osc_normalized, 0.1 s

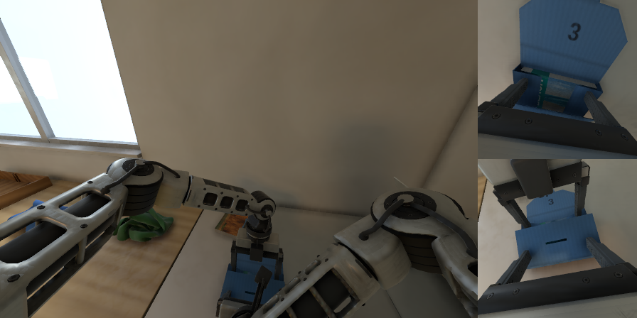R 356 32 56, 68 1 -74, 2 -100 0, 108. L 436 35 41, -22 1 -97, 3 -100 -1, 110. Base. Camera 130 18 533, 89 18 -41, 20 -98 0

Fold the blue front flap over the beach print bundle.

[-0.001, 0.000, -0.009, 0.000, 0.000, 0.000, -0.97, 0.000, 0.000, 0.000, 0.000, 0.000, 0.000, -1.00, 0.000, 0.000, 0.000]
